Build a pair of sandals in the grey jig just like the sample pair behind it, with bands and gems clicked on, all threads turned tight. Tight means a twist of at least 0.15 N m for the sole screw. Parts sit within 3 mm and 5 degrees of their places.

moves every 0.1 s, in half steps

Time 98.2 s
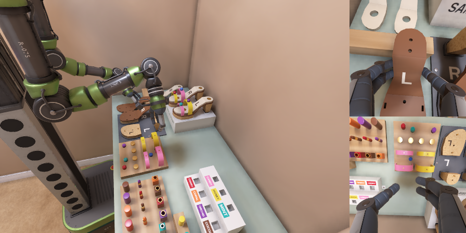C540 R488620383500600500458500591032t500475646i512524646m488524646e404582363 L445670495556582516529499404052t500534645i512465647m488467646e350582457

Lt500475493
Lt500473492i500525494m500522495
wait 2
L500488500
L500472500
L501454496
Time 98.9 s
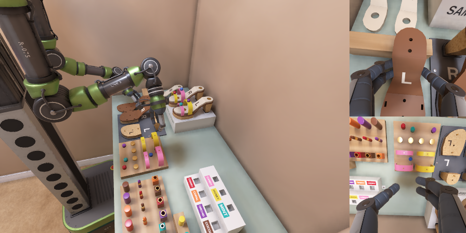C540 R488620383500600500458500591032t500475646i512524646m488524646e404582363 L445668495556581517529500404051t500534645i512465647m488467647e349582457

L502440488
L511430465500502502500
L522426437
L534440407
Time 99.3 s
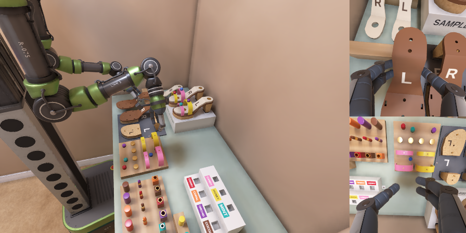C540 R488620383500600500458500591032t500475646i512524646m488524646e404582363 L447657489555582516529500404051t500534645i512465647m488467647e344581454

L544458386500500502500
L548478373
L550488367498500502500
L550496363498500502500
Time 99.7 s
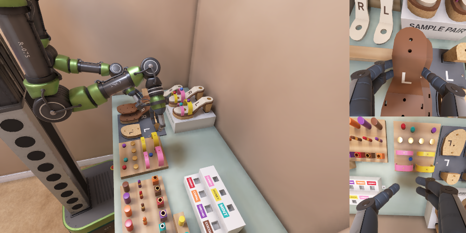C540 R488620383500600500458500591032t500475646i512524646m488524646e404582363 L454653469554583517529500404051t500534645i512465647m488467647e339580458

L550498363498500502500
L552502363498500502500
L550504365
L548506375498502502500
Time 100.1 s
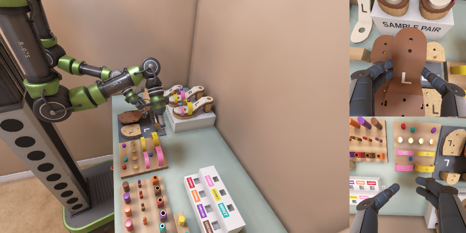C540 R488620383500600500458500591032t500475646i512524646m488524646e404582363 L463653448553583517529500404051t500534645i512465647m488467647e345581463

L541510388
L530514418
L518516446498500502500
L507514473
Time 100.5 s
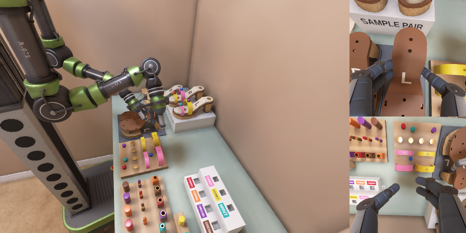C540 R488621383500600500458500591032t500475646i512524646m488524646e404582363 L468655435552584516529500404051t500534645i512465647m488467647e353582463

hold
hold
hold
hold
L502514500502498502500
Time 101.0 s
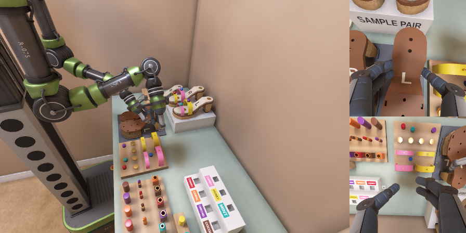C540 R488620383500600500458500591032t500475646i512524646m488524646e404582363 L468655434552584515529500404051t500534645i512465647m488467647e355582463

L502526498501498504500
L502536498501498504500
L500538500502498502500
L500532500
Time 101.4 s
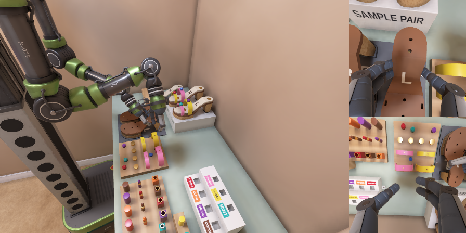C540 R488620383500600500458500591032t500475646i512524646m488524646e404582363 L469661434550585517530501405051t500534645i512465647m488467647e357582462

L498526500
L498516500
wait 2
L498504500500500502500
hold
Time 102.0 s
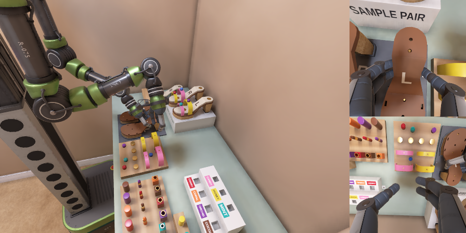C540 R488620383500600500458500591032t500475646i512524646m488524646e404582363 L468663434550585517531501405051t500534645i512465647m488467647e359582462

hold
Lt500474493m500522494
L498502500
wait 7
Lt500482496i500518496m500516496
Lt500495499i500505499m500505499
Lt500501500i500499500m500499500
Lt500502500i500498500m500498500
Lt500503500i500497500m500497500
Lt500504500i500496500m500495500
